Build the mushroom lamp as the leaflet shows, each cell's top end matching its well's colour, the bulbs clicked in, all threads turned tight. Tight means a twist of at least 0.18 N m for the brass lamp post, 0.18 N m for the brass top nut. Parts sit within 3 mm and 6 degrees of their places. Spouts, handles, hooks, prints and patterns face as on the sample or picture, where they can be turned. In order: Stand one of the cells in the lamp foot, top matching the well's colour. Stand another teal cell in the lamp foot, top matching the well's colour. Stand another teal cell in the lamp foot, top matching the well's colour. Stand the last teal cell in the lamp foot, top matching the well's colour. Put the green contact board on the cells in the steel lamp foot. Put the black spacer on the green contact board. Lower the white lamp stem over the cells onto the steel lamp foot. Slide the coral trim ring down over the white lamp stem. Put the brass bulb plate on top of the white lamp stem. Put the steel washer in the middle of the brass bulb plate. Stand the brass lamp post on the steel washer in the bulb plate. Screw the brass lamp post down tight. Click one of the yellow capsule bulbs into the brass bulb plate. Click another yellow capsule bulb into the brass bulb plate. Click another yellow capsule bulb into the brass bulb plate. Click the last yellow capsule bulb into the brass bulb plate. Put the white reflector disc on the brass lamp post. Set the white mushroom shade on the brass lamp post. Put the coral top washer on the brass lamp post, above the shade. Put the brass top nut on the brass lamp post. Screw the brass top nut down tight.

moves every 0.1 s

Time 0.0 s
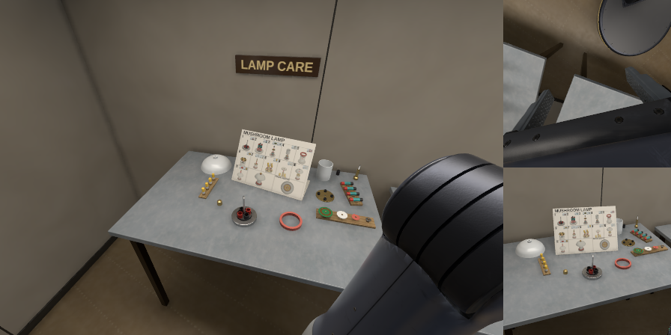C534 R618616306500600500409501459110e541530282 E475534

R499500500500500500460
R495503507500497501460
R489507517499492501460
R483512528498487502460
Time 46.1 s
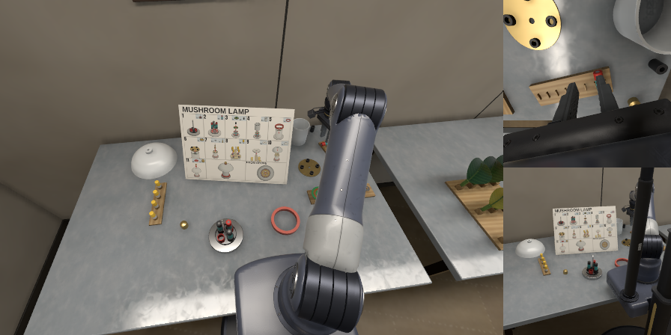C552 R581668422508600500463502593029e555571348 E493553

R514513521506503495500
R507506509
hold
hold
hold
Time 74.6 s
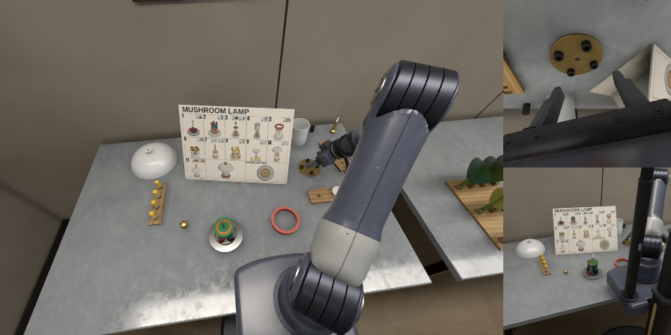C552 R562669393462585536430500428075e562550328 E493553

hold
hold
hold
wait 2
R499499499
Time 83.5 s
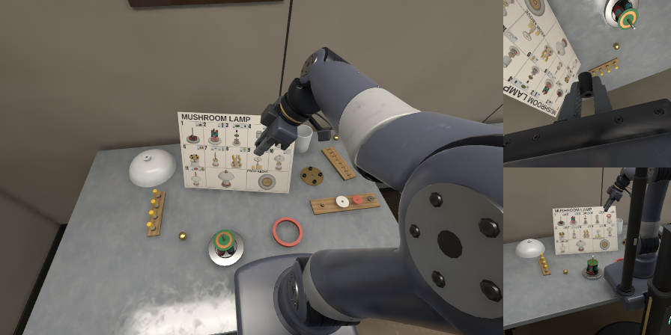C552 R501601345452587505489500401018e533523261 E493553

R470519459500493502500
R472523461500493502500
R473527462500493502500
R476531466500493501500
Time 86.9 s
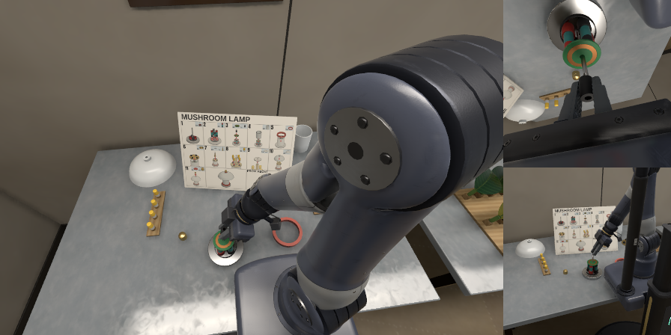C552 R477650312448585495510500401018e525524283 E493553

R497501499
R496501499
hold
R500501500
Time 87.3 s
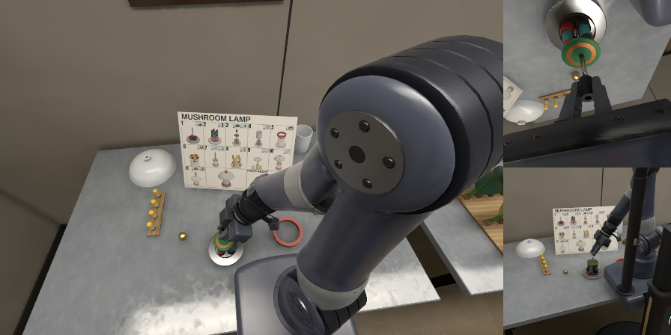C552 R477650311449586495510500401018e525524283 E493553

R504500501
R504499499
R502500498500500500500
R501500500
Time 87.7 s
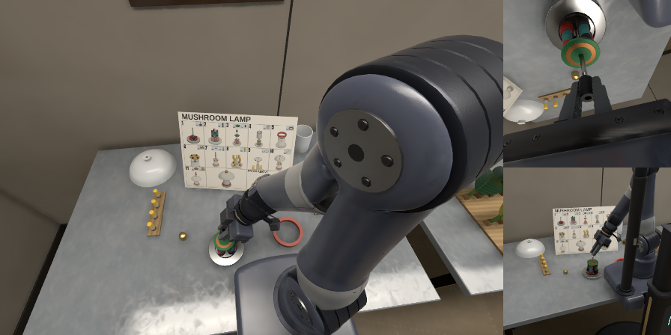C552 R477650311448585495510500401018e526524283 E493553

R500500503
R501501502
R501501501
R501502500
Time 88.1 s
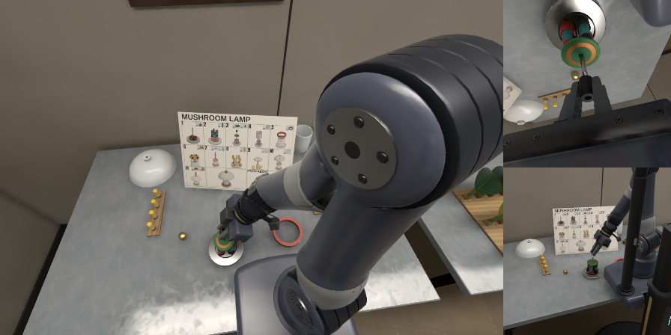C552 R477650311448585494511500401018e525524284 E493553

R501503500
hold
hold
hold
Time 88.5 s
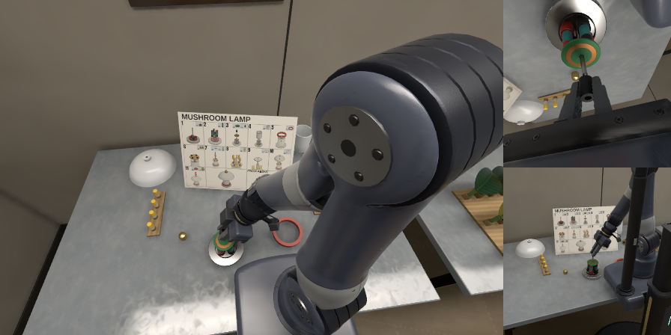C552 R477651311448585495511500401018e525524284 E493553

R501504500
R501506500
R501505500
hold
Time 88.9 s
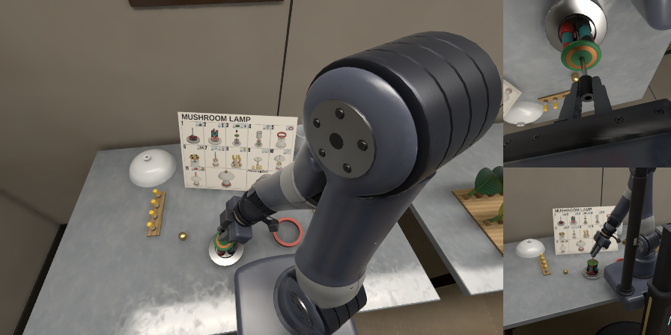C552 R476653311448585495510500401018e524524286 E493553

hold
R502508500
R502515500
R502521500
R502526500
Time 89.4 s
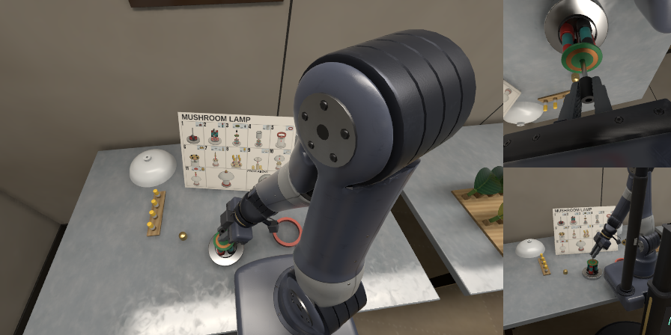C552 R476654311447584495511501401018e522525289 E493553

R500500501500500500500
hold
hold
hold
hold
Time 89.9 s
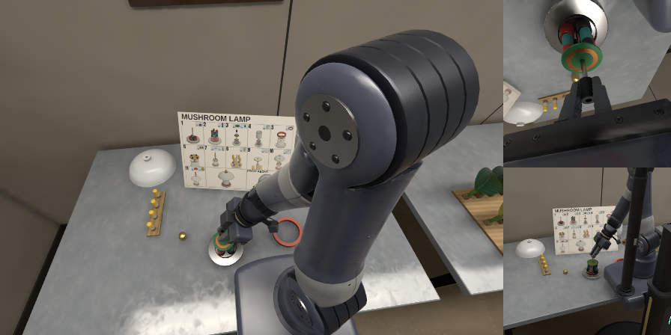C552 R476654311447584495511500401018e522525289 E493553

R501501501
R501502501
hold
hold
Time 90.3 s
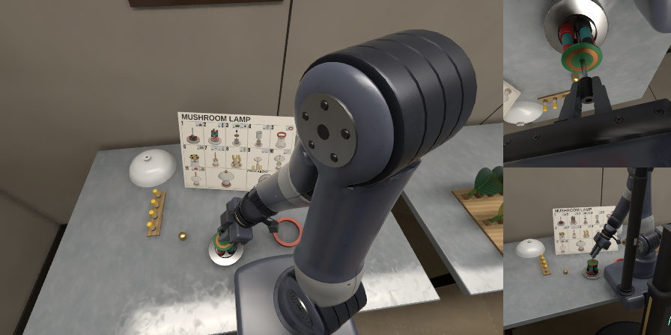C552 R476654311446584495511500401018e522525289 E493553

R501502500500500496500
R501501500501500494500
R501500500501500493500
R501499500501500494500
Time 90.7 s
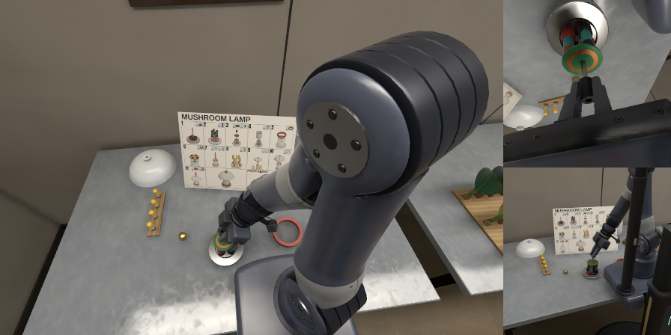C552 R476654311453588495511500401018e522524286 E493553

hold
R501499500500500499500
hold
hold
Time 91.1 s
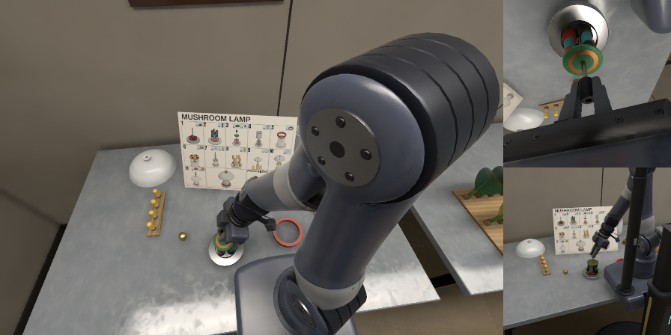C552 R476654311455589495511500401018e523524285 E493553

R500503501
R500506501
R501506500
hold
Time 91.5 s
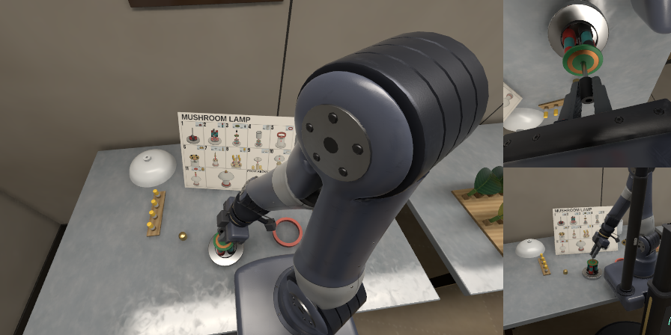C552 R476654311455589495511500401018e522525286 E493553

hold
R501503500
R501501500
R500501499
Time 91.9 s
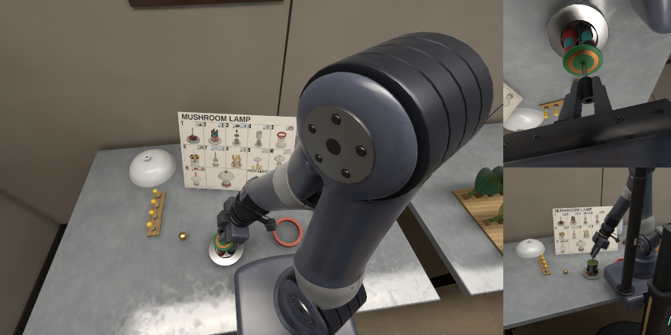C552 R476654311455589495511500401018e522524286 E493553

R500501498
R501501500
R502500504
R502500502
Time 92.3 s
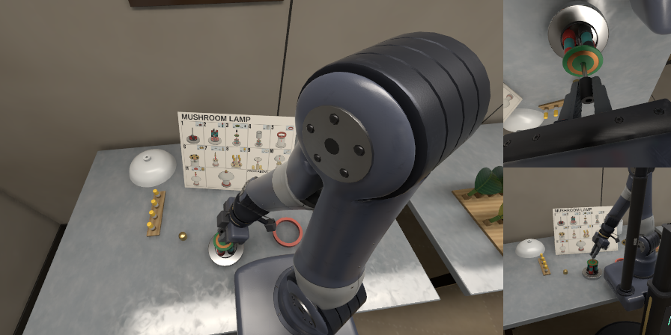C552 R476654311455589495511500401018e522524286 E493553

R502500500
R500500501
R498500502
R499500501
